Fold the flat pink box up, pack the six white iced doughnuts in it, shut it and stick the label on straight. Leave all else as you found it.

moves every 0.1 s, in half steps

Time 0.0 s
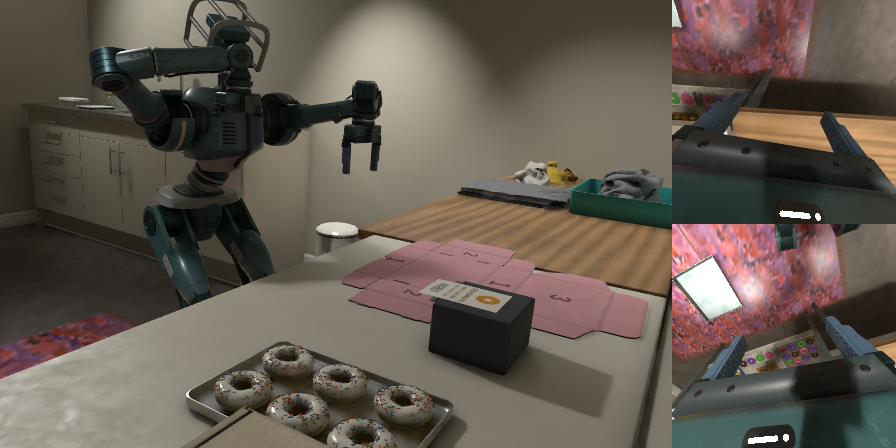C514 R440542604501600499568500573110e368499583 L521560637500600501568500573110e526516710

hold
R500496500 L500496500
R500482500e500482500 L500482500e500482500
R500466500e500464500 L500466500e500464500
R500452500e500454500 L500452500e500454500
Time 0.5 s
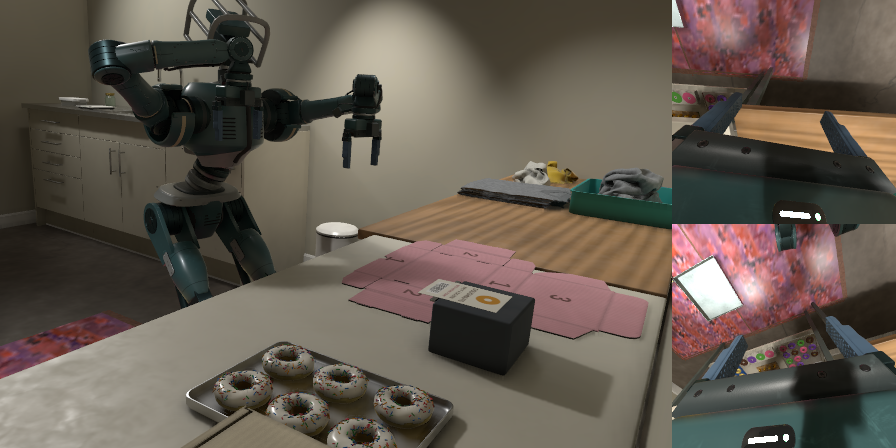C514 R440537604501600499568500573110e368495583 L521555637500600501568500573110e526512710

R500446500e501454502 L500446500e499452498
R500450500e501456502 L500450500e499456498
R500458500e500458500 L500456500e500458500
R500460500e500458500 L500460500e500458500
R500460500e500458500 L500460500e500458500
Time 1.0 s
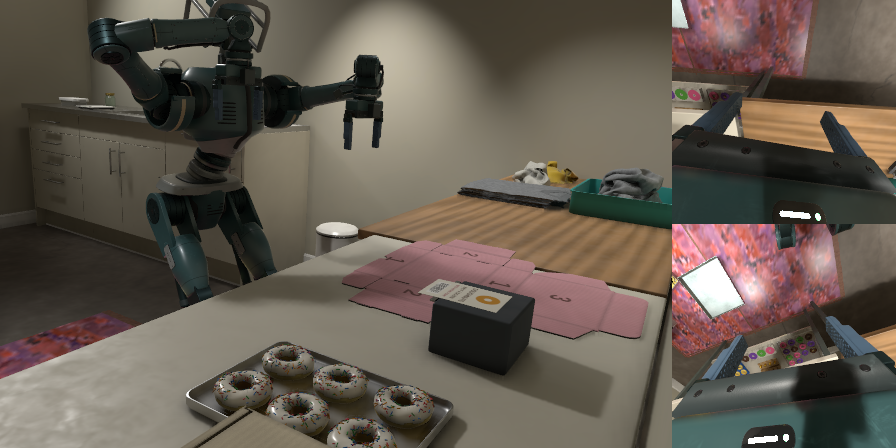C514 R440524604501600500568500573110e368484584 L521542637500600501568500573110e526501710

R500462500e500460500 L500464500e500460500
R500472500e499464498 L500472500e503466501
R500486500e499478498 Le503480501
hold
hold
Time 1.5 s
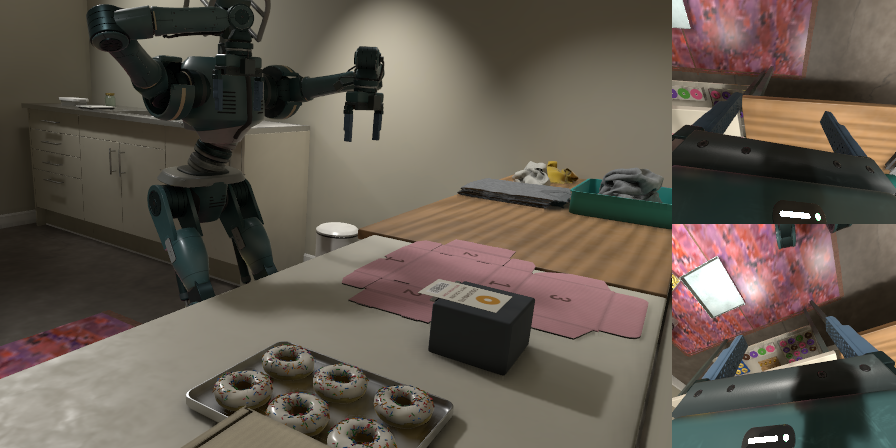C514 R440520604501600499568500573110e368477583 L521538637500600501568500573110e526494710

hold
hold
hold
B503498501
B507494503
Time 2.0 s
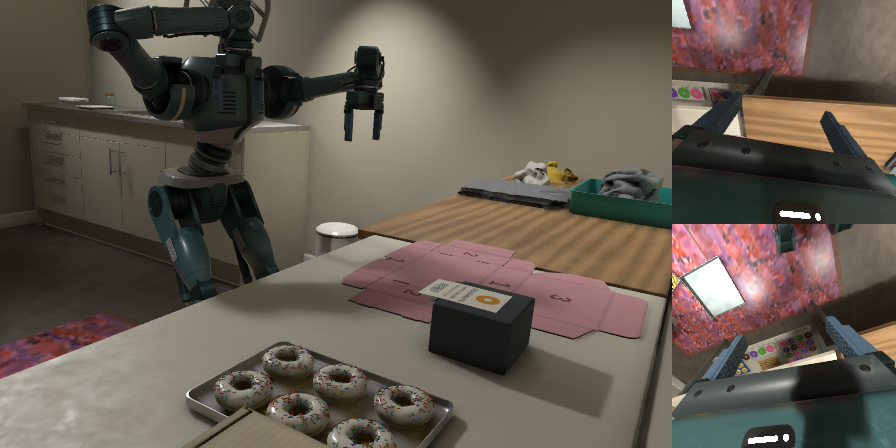C514 R441519604501600499568500574110e369477583 L521538637500600501568500573110e526494710

B512488505
B517484508
B522480510
B527476511
B531472513
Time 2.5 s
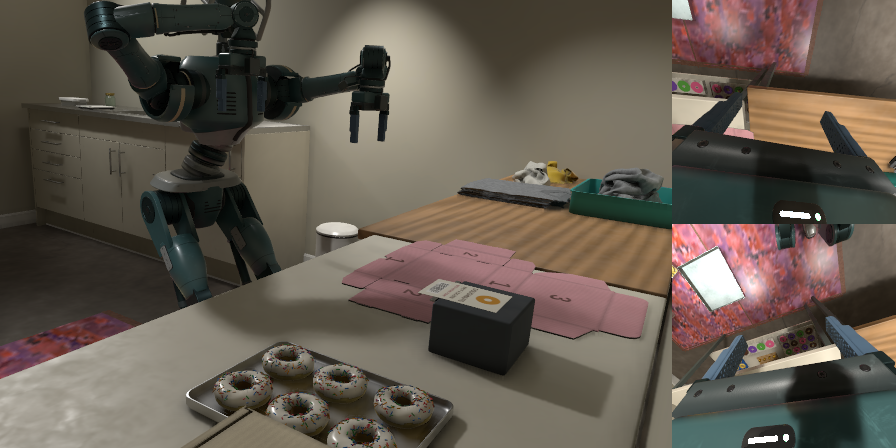C514 R445519590501600499565500576110e373477569 L525538625500600501566500576110e527494701

B534469515
B537467516
B540465517
B541463517
B542462518
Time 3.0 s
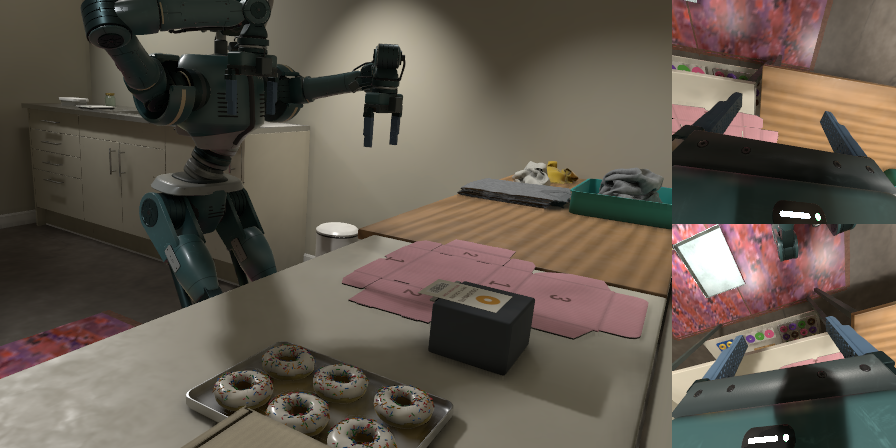C514 R454519568501600500561500579110e384477541 L531538608500600501561500579110e530494681

B543462518
B543462518
B541463518
B540464517
B538466516
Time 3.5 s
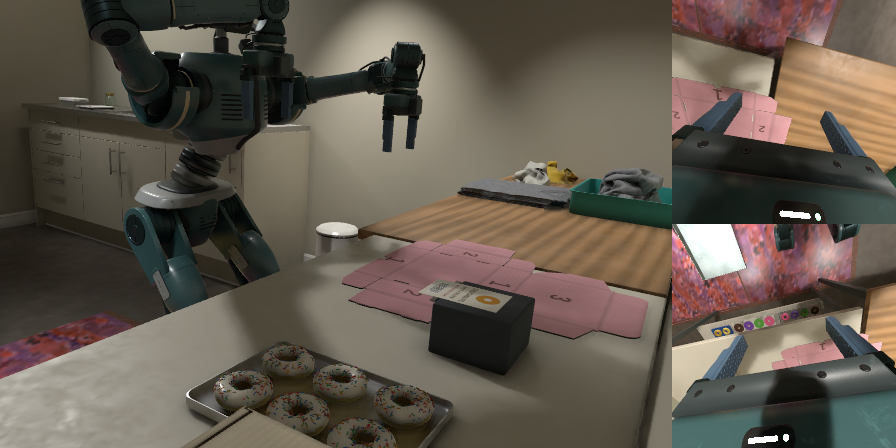C514 R467519539501600500555500583110e398477510 L541538584500600501555500583110e535494660

B535469515
B531472514
B528475512
B524478510
B519483508
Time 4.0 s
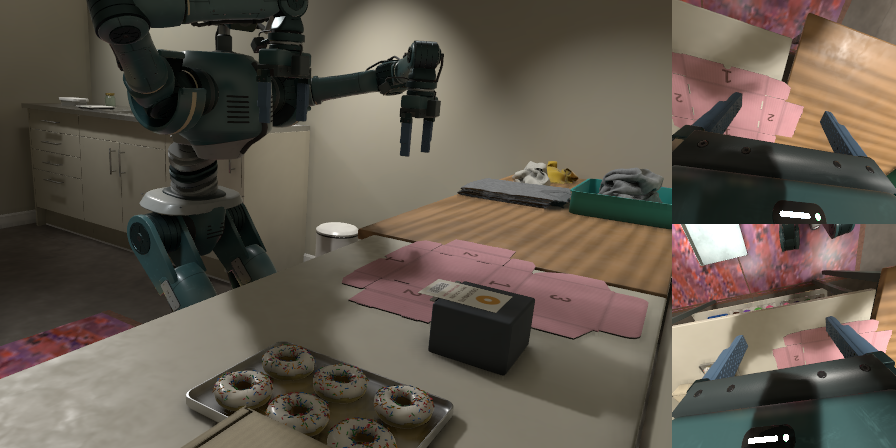C514 R476519523501600500552500586110e409477488 L548538571500600501552499585110e539494644

B514487507
L499498503 B509492504
hold
hold
hold
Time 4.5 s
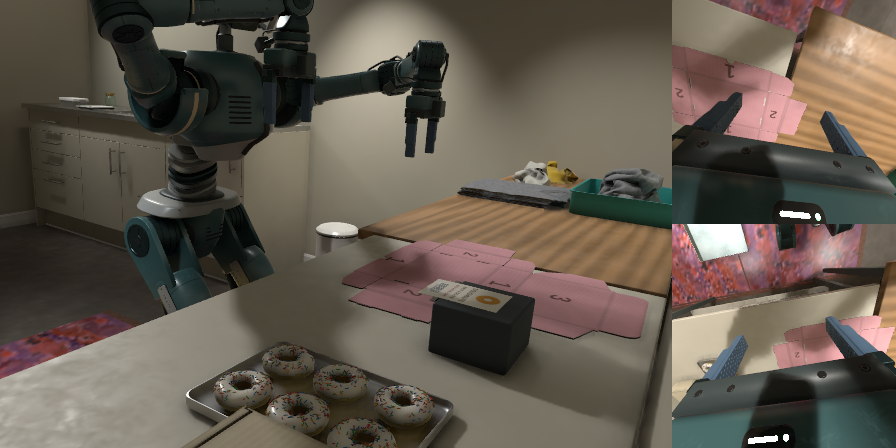C514 R478519519501600500551500586110e413477483 L550538568500600501551500586110e540494640

hold
hold
hold
R501500502
R507502506504502498500
R513506510509502496500
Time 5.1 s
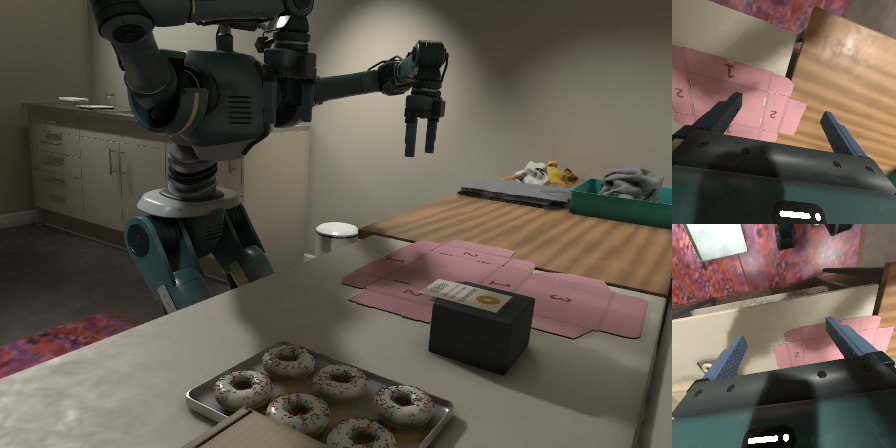C514 R479520519501600501551499586110e413477483 L550538568500600501551500586110e540494641

R520510516513504495500
R525512524518506492500
R534512529522508491500
R540514533528512488500
R547512539531514487500
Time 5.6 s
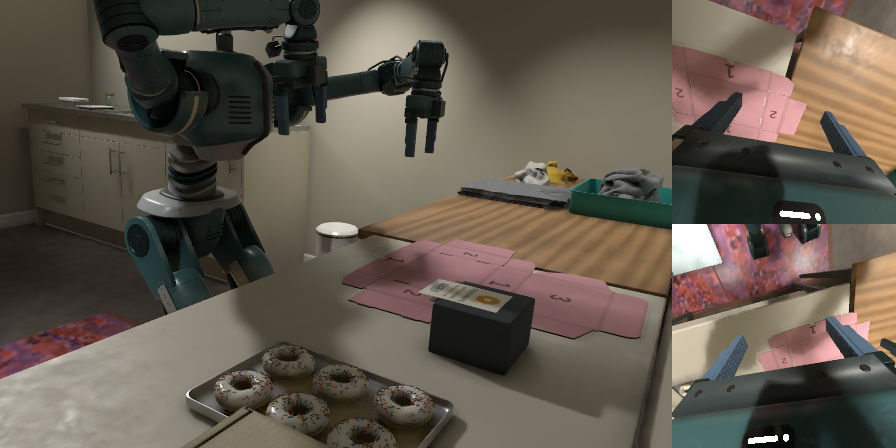C514 R486523526509598518556480581110e415480481 L550538568500600501551500586110e540494640

R555510542537518485500
R560506544541520485500
R565504542546524485500
R573498539548528484500
R579494534552534485500
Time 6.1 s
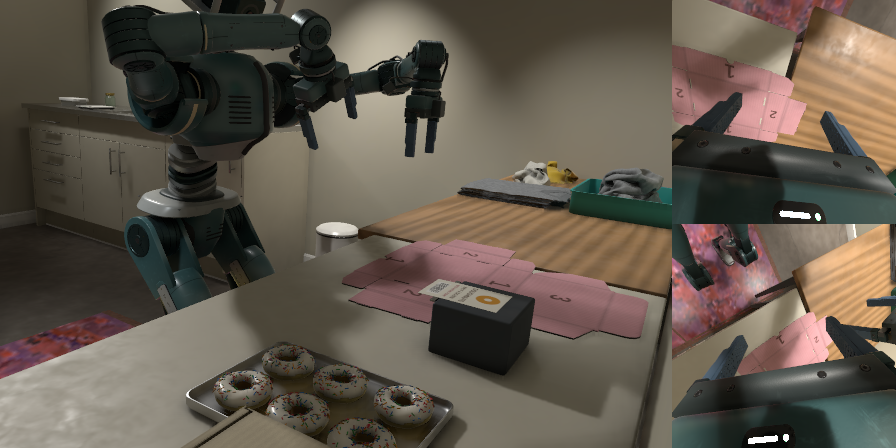C514 R502524537527583549564446554110e419489479 L550538568500600501551500586110e540494640

R584488525557538485500
R587484511559542486500
R589482495560546488500
R593484478562552487500
R593488457563556489500
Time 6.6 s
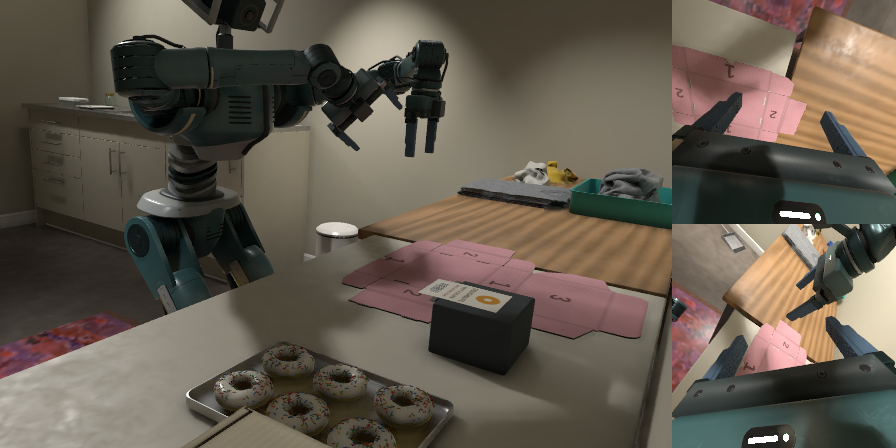C514 R525520539559545567566426492110e422501477 L550538568500600501551500586110e540494640

R590496434565558490500
R584506411564562493500
R574514391568568497500
R567502381582570500500
R564474378608568505500
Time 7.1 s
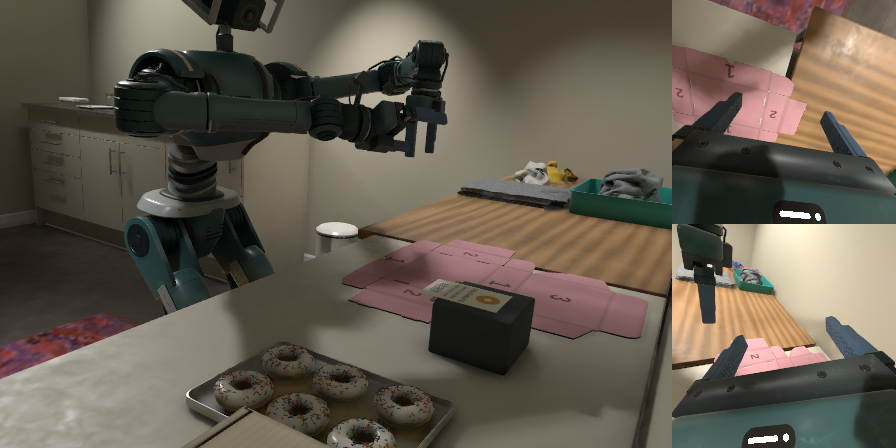C514 R546521516592507539537454420110e422515477 L550538568500600501551500586110e540494641

R558450385630560506500
R547446389640554504500
R536468389642552501500e532504508
R525494388640552498500e530504509
R511520391637552495500e530504509
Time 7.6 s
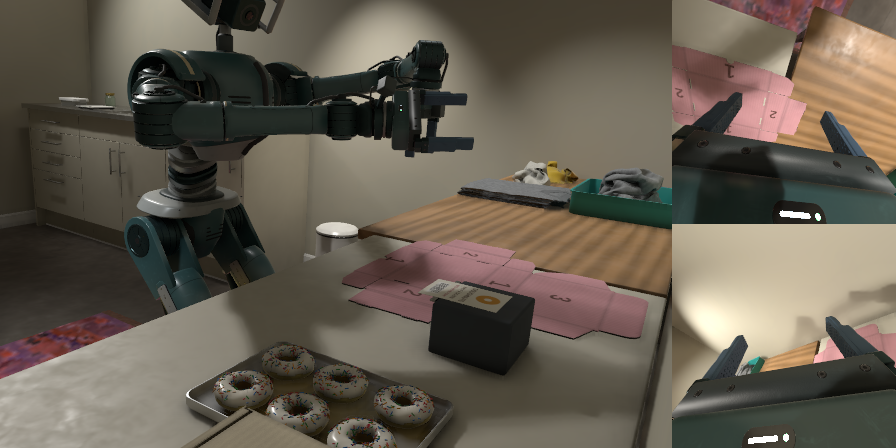C514 R558513486599496486492567426110e430518479 L550538568500600501551499586110e540494640

R500542400632552495500e521510509
R490560415626554495500e524512510
R483572433620554496500e524510510
R475580452611554495500e521506509
R471584467602556496500e519508509
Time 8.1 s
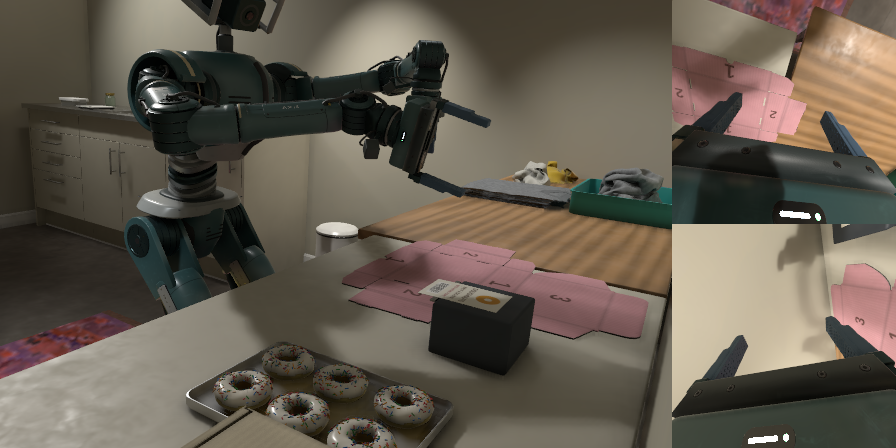C514 R555529465583530453486593535110e435521481 L550538568500600501551500586110e540494640

R466586480595556499500e515512509
R461586490588554502500e515516509
R458582498578552504500e512516508
R458576504570550506500e509512507
R461570510561548507500e507510506
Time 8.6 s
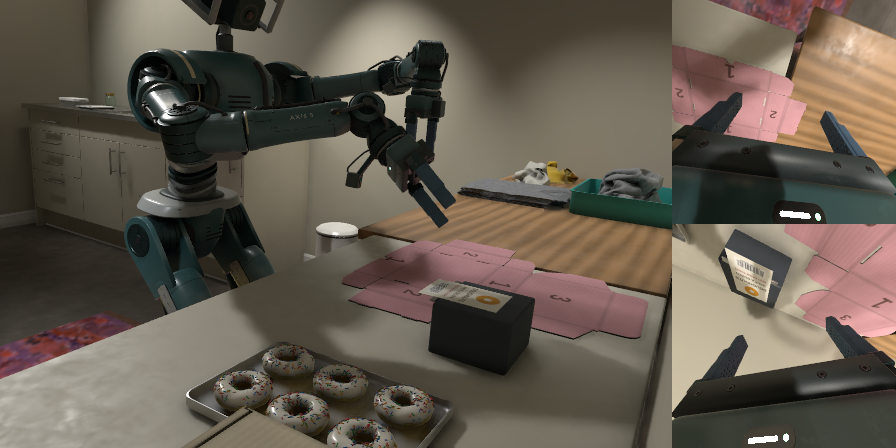C514 R545551463558569457518541589110e439525484 L550538568500600501551500586110e540494640

R462558514555544507500
R466550517547538509500
R470540517538532508500
R475532517532526508500
R480524515525522507500
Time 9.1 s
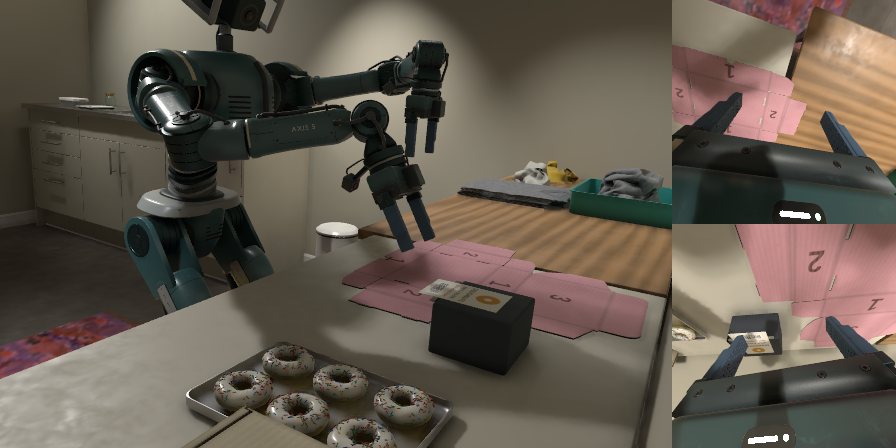C514 R536563467540587473546506588110e440528485 L550538568500600501551500586110e540494641

R485518511518516506500
R490510506510510502500
hold
hold
hold
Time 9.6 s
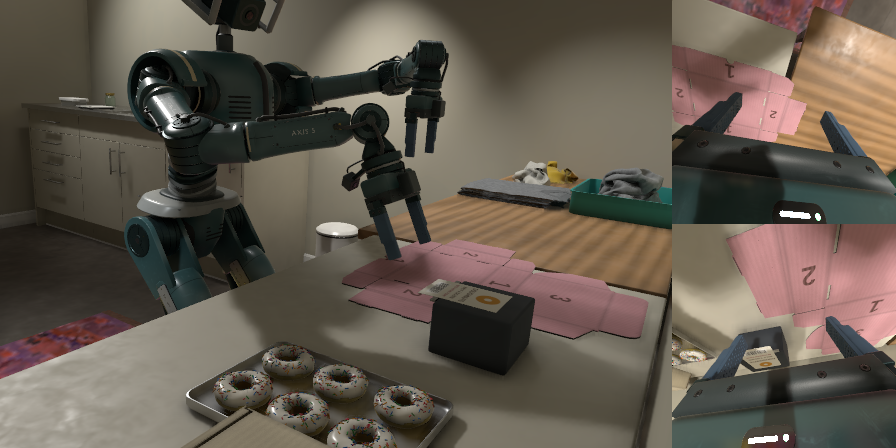C514 R534566469536590477554500584110e440529485 L550538568500600501551500586110e540494640

R499508498500500500486 L510522483496500495486
R497516499500500500472 L521544463494502490472
R497522497 L526556454493502488500
R497522497501500502472e496504500 L526554454490502487470
R497520499e496502500 L525554457490502487500
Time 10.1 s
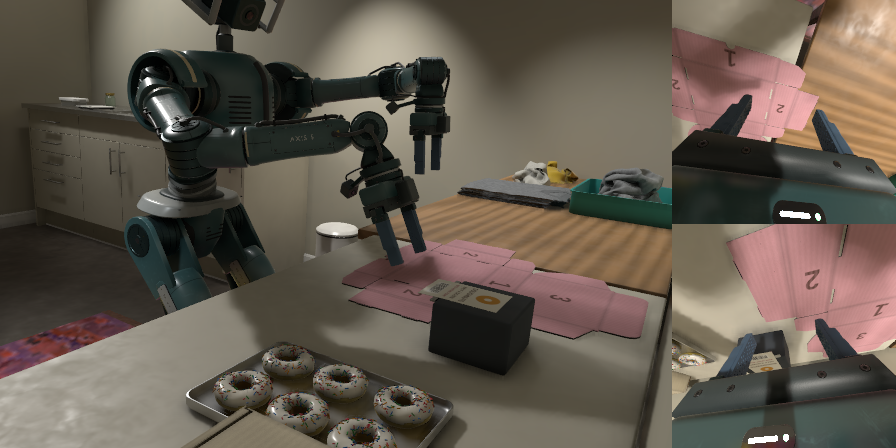C514 R533569468536591477554500584083e439530485 L555546561506600497552500586085e540499636

R497518499500500500476e496504500 L525554457490502487474
R497522497e494508500 L526554454492502486500
R497522497500500500480 L527554456492500486479
R497520499 L525554457491500489500
R497520499500500500482 L525552457491502489482
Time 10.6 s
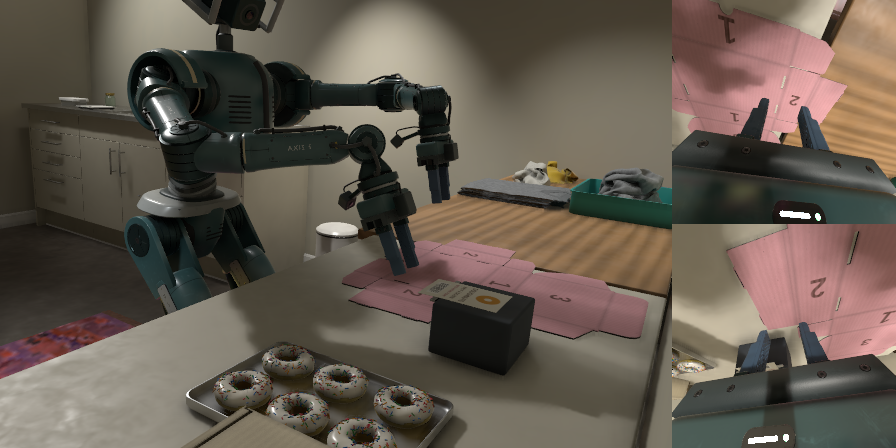C514 R533575468535591477554500584041e438531485 L562562548519597488553500585041e539506628

R496520500 L527552456490502487500
R497520497500502500482 L526552454490502487481
R497520499 L525552457490502487500
R497520499502500499481 L525554457492502486481e483526464
R497520499 L525554457492500486500
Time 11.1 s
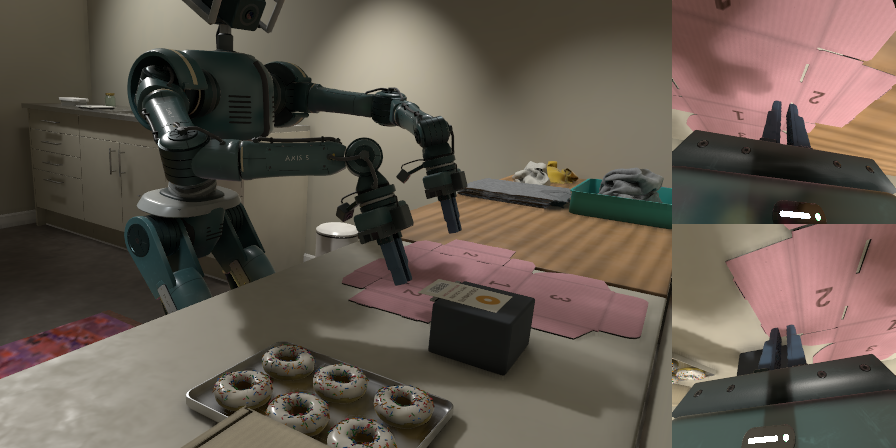C514 R532581468535591477554500584005e437534486 L569576537530593481554500584005e535514619

R497518497500500500500 L523548458491500489500
R497512499 L515532474494502492500
hold
hold
hold
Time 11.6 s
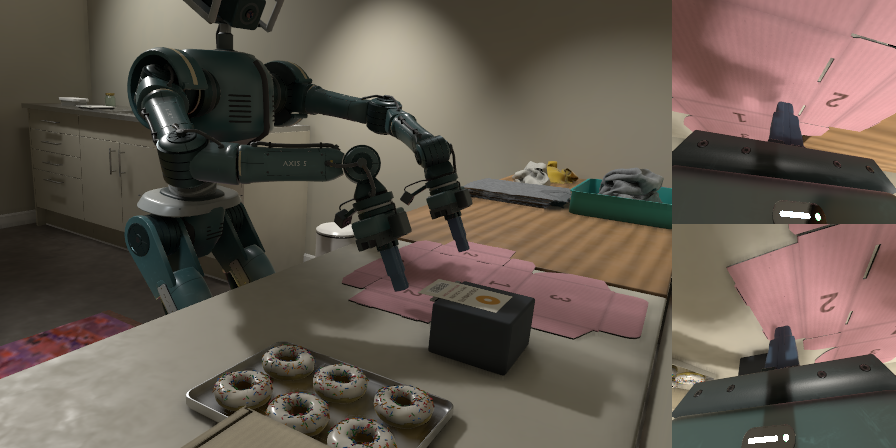C514 R531583467535591477554500584000e437535486 L573583531536591477555500583000e532518614

R502518499 L501518497
R504534498 L501532497500498500500
R502536499 L501536497
R502524499 L502524499
R500512500 L500512500
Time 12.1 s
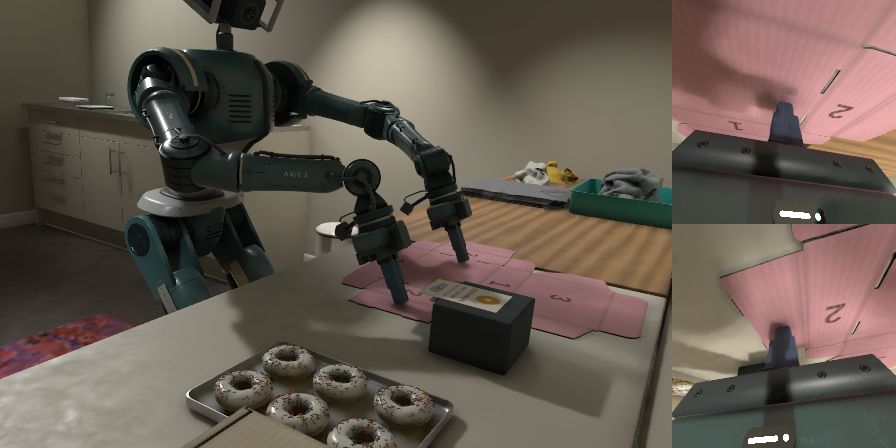C514 R532589467535591477554500584000e437537487 L573589531536590477554500584000e531522613

R500508500
L498506501501500502500
hold
R497508499 L496506500
R490508496501496502500 L479506502501496502500
R477506492501490502500 L460506504501492502500
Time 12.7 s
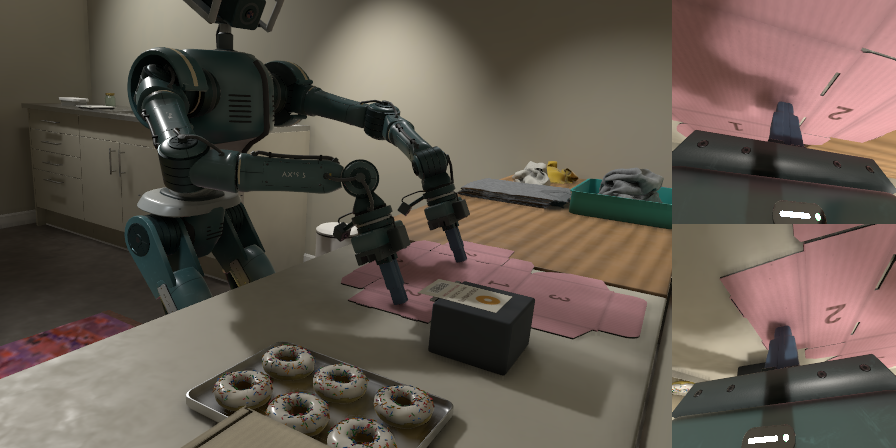C514 R531589467536591478552500585000e437537487 L571589531536590477553500585000e531522613

R467506488501488502500 L448506505501490502500
R464506487500488500500 L446506505501490502500e506490510
R464508487501488502500 L447506507501490502500e505490502
R463508489501488502500 L446506505501490502500e502492499
R461508490501490502500 L445506503501490502500
